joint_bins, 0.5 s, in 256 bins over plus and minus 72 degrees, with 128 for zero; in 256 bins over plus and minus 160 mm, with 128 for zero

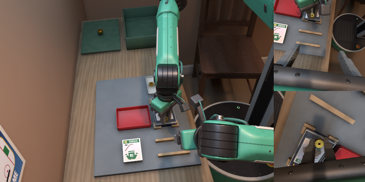R joints 69 -18 -99 55 -106 77 -49, 524 237 850, 0 -1 -100, 82 58 0, 20. L joints 11 57 -2 98 -84 98 -78, 489 425 986, -3 -61 -79, -100 6 -1, 90. Torso joints 726. Camera 680 830 1603, -7 -71 -70, -99 15 -6

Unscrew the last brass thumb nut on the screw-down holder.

132 127 122 128 135 124 28 0 128 128 128 128 128 128 128 209 128
